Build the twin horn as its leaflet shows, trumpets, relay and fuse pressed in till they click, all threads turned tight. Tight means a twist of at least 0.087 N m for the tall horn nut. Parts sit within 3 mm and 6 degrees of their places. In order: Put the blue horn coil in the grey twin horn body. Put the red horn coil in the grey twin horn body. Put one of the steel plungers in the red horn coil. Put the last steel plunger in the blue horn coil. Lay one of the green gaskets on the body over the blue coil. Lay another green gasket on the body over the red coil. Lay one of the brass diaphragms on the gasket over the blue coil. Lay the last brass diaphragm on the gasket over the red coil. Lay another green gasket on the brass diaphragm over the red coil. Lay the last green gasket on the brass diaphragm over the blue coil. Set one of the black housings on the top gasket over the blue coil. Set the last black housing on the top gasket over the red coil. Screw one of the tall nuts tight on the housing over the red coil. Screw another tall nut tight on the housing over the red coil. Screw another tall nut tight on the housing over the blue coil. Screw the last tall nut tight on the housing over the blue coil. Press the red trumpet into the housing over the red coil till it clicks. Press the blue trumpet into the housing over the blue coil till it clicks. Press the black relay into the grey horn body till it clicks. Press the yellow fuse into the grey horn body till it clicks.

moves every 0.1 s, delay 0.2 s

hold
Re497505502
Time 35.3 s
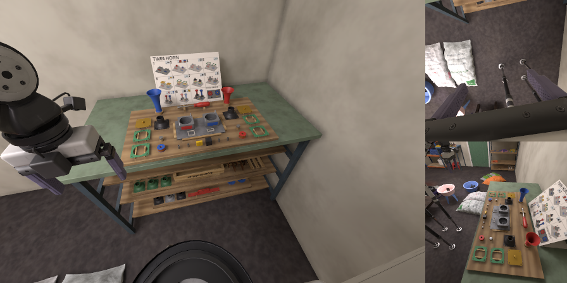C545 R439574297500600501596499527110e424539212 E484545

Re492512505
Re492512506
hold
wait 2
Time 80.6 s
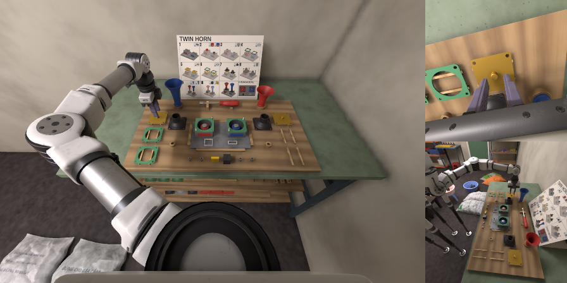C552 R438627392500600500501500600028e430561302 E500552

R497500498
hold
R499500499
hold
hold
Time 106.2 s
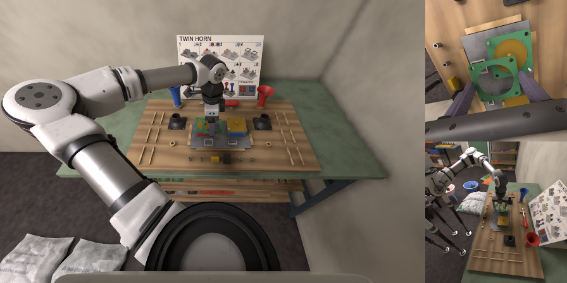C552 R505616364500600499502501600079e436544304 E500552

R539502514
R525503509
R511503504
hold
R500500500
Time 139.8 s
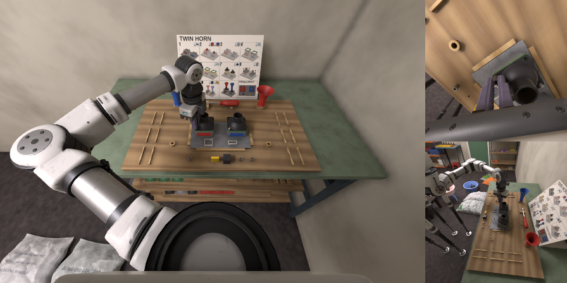C552 R486617363500600500549500587009e426564296 E500552

R500500500500558500500
R499500500500558500500
R499500500500559500500
R499500500500555501507
R499500500500535501500
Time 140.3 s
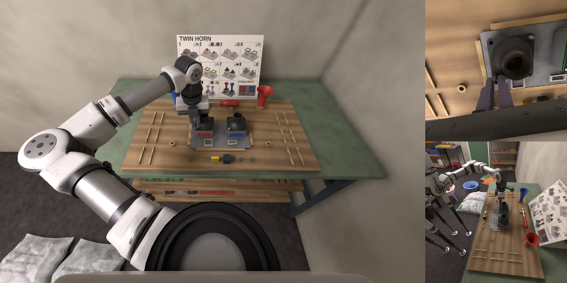C552 R486617363500600500600500497009e425567297 E500552

hold
hold
hold
R500500500500500500500
R500499500500496500500
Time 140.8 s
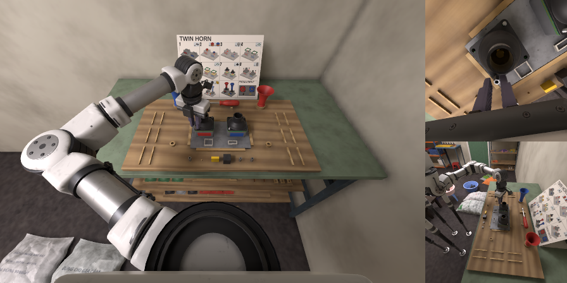C552 R486617363500600500590500457016e426568297 E500552

R500498500500476500500e499501499
R500497500500454500500
R501499500500443500500
R501500500500441500500
R500500500500441499500
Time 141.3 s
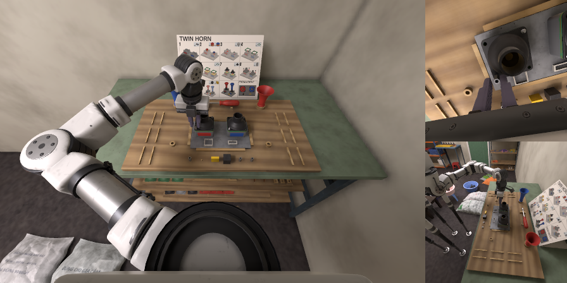C552 R486616363500600500600500500016e426568297 E500552

R500500500500441499500
R500500500500441500500
R500500500500442500500e500495499
R500500500500442500500
R500500500500441500500
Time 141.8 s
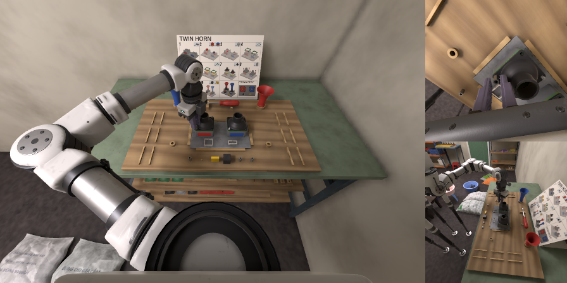C552 R486617363500600500536500593016e426563296 E500552

R500500500500441500500
R500500500500441500500e500495499
R500500500500441500500
R500500500500441500500
R500500500500441500500
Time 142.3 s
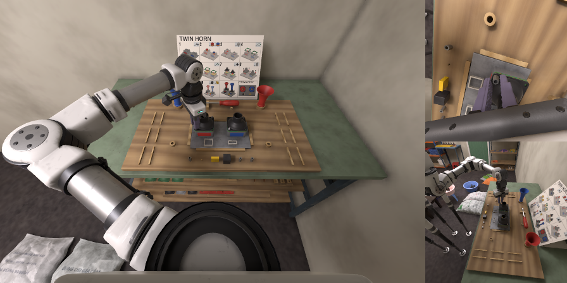C552 R486617363500600500434500575016e426559296 E500552

R501500500500441500500
R500500500500442500500
R500500500501442500500
R500499499500441500500e501491498
R501500499500441500500
